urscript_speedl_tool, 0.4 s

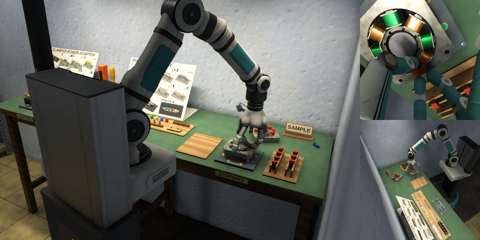R 283 570 1068, -1 100 -1, 87 0 -50, 19, tips 0 -17 146, 102 -33 138, 10 14 146, -10 14 146, -102 -33 138. Base. Camera 644, 0 40 92, 100 0 0

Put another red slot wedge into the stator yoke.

speedl(in_tool([0.000, 0.000, -0.012, 0.00, 0.00, 0.00]), a=5)
rq_move(222)
set_thumb([0.000, -0.003, 0.000])
set_index([0.015, -0.004, -0.013])
set_middle([0.002, 0.002, 0.003])
set_ring([-0.002, 0.002, 0.003])
set_little([-0.012, -0.002, -0.008])
set_base([0.000, 0.000, 0.000])
